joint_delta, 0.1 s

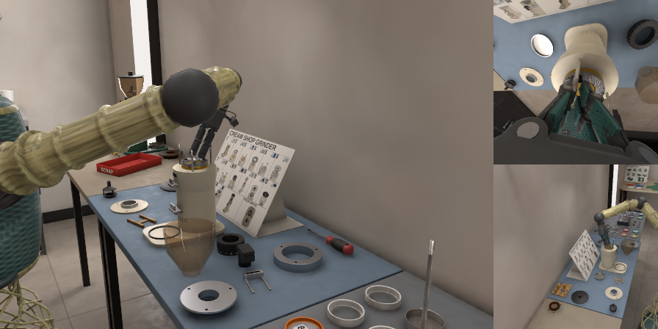R joints 126 51 63 105 -44 -91 -99, 630 -223 262, -35 23 -91, -55 -83 0, 7. Torso joints 507. Base. Camera -122 -1368 594, 61 74 -27, 77 -64 -1

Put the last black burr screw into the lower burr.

R499500500498500500499510 B500500500
